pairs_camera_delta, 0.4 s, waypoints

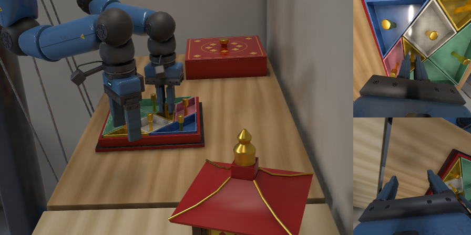R -109 22 1081, 7 91 40, -47 -33 82, 78. L -27 -28 1343, 6 91 40, -97 -4 25, 15. Base. Camera 573, -7 -91 -40

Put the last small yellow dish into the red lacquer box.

R: rotation rx=+0.1 ry=+0.0 rz=-0.1 | L: position x=+0 y=+0 z=+0 grip=+40 | base forward=+0 left=+0 turn_left=+0.0
